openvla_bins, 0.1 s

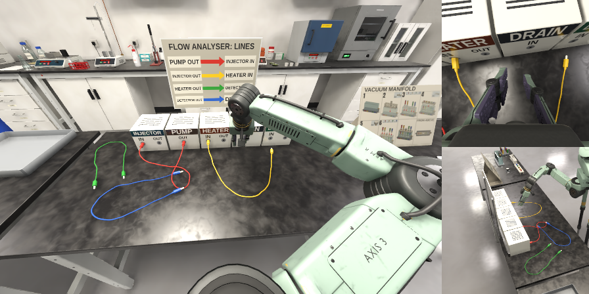R 82 -31 629, 7 39 92, 99 4 -9, 30. Base. Head 14 39. Camera 1272, 0 -78 -63

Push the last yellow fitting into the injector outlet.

151 129 132 128 133 131 64 128 128 128 128 128
